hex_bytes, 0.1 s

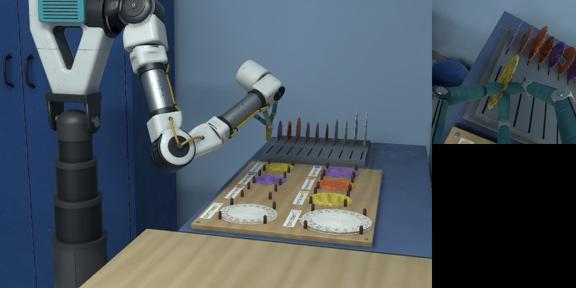R 172 383 2033, 23 61 76, 95 5 -32, 0, tips 0 -7 199, 4 3 199, -4 3 199. Base. Camera 1300, 0 22 98, 100 0 0

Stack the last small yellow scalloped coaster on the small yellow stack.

7F88197917F87F28F3EDC800800800800800800800800800800800800
